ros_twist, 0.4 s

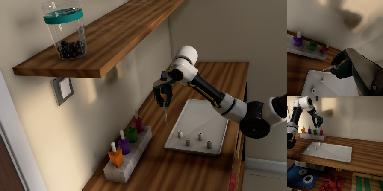R 578 -354 183, -1 0 -100, 90 -44 -1, 6, tips 15 35 125, 24 57 126, 6 56 126, -10 41 64, -21 39 58. Base. Camera 330 637 758, 28 -84 -46, -96 -25 -14

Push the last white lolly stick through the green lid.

twist: {linear: {x: 0.171, y: 0.093, z: 0.069}, angular: {x: 0.01, y: 0.00, z: -0.18}}
gripper: {position: 0.000}
thumb: {thumb_x: 0.000, thumb_y: 0.000, thumb_z: 0.000}
index: {index_x: 0.000, index_y: 0.000, index_z: 0.000}
middle: {middle_x: 0.000, middle_y: 0.000, middle_z: 0.000}
ring: {ring_x: 0.000, ring_y: 0.000, ring_z: 0.000}
little: {little_x: 0.000, little_y: 0.000, little_z: 0.000}
cmd_vel: {linear: {x: 0.000, y: 0.000}, angular: {z: 0.000}}
